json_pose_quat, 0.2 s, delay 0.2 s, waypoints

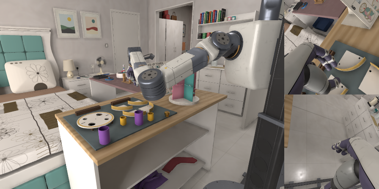R 370 -390 377, 0 0 -100, 100 0 0, 96, tips 15 -12 123, 21 106 124, 4 106 125, -13 107 122, -28 104 102. L 403 525 174, 1 -5 -100, -100 -1 -1, 22, tips 15 -28 124, 24 -65 125, 6 -66 125, -10 -40 67, -21 -39 59. Base. Camera -580 678 403, 94 -18 -29, -19 -98 -3
{"right": {"position": [0.370, -0.390, 0.377], "rotation": [0.000, -0.707, -0.707, 0.000], "gripper": 0.096, "thumb": [0.015, -0.012, 0.123], "index": [0.021, 0.106, 0.124], "middle": [0.004, 0.106, 0.125], "ring": [-0.013, 0.107, 0.122], "little": [-0.028, 0.104, 0.102]}, "left": {"position": [0.403, 0.525, 0.174], "rotation": [0.012, 0.710, -0.703, 0.021], "gripper": 0.022, "thumb": [0.015, -0.028, 0.124], "index": [0.024, -0.065, 0.125], "middle": [0.006, -0.066, 0.125], "ring": [-0.010, -0.040, 0.067], "little": [-0.021, -0.039, 0.059]}, "base": [0.000, 0.000, 0.000]}

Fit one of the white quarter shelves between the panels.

{"right": {"position": [0.370, -0.390, 0.378]}, "left": {"position": [0.385, 0.604, 0.108], "rotation": [0.012, 0.714, -0.699, 0.022], "gripper": 0.023, "middle": [0.006, -0.065, 0.125], "ring": [-0.010, -0.041, 0.067], "little": [-0.022, -0.040, 0.059]}, "base": [0.000, 0.000, 0.001]}
